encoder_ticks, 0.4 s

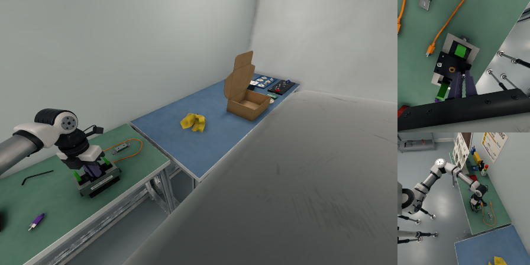R joints -46 103 85 106 77 91 -6, 715 -66 89, 0 0 -100, -81 -58 0, 9. Torso joints 587. Base. Camera 225 -65 539, 50 -59 -64, -76 -65 0
1522,3215,3019,3254,2919,3083,1981,9,587,0,0,2048

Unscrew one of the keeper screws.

1518,3267,3058,3254,2879,3032,1399,0,587,0,0,2048
